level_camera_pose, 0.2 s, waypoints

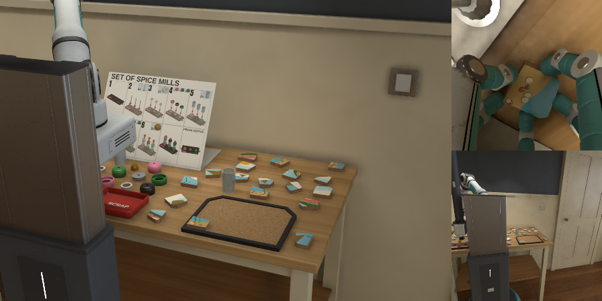R -521 764 1849, 0 100 0, 56 0 83, 48, tips 0 -26 146, 34 -11 146, 22 29 146, -20 26 146, -31 -11 146. Base. Camera 781, 0 40 92, 100 1 0
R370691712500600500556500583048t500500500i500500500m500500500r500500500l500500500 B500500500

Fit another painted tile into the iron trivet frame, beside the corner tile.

R370688712500600500556500583033t500506497i489505496m492490496r508491496l509505496
